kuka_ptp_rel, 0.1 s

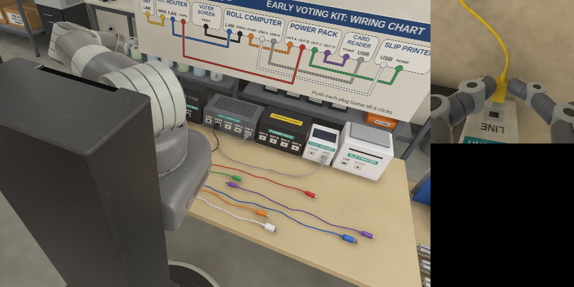R joints -65 94 -62 47 -90 -74 123, 606 497 52, 9 -2 -100, -17 99 -3, 11, tips 0 -19 175, 30 95 176, 0 16 177, -30 95 177. Torso joints 927. Base. Camera -259 -246 775, 71 25 -66, 38 -92 6

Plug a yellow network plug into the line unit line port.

PTP_REL {A1 0.25, A2 0.17, A3 -0.18, A4 -0.63, A5 -0.22, A6 -0.11, A7 0.70}
GRIP(0.0)
